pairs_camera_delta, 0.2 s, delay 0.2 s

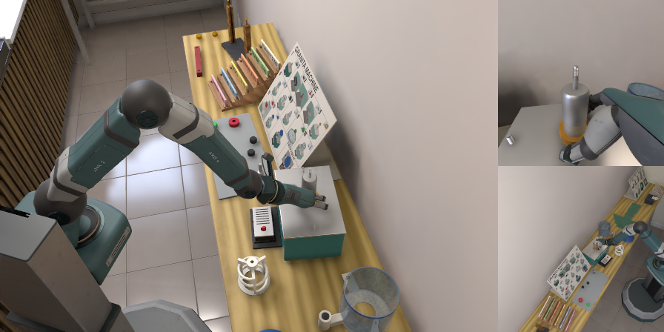R 170 90 1269, 32 12 94, 89 30 -35, 74, tips 16 4 124, 24 89 126, 7 97 125. Base. Camera 1954, -6 -67 -74

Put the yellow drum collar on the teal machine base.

position x=-1 y=-5 z=-3 rotation rx=+0.1 ry=-0.2 rz=+0.2 grip=-3 thumb thumb_x=+0 thumb_y=+2 thumb_z=+0 index index_x=+0 index_y=+0 index_z=+0 middle middle_x=-2 middle_y=-2 middle_z=+1 | base forward=+0 left=+0 turn_left=+0.0
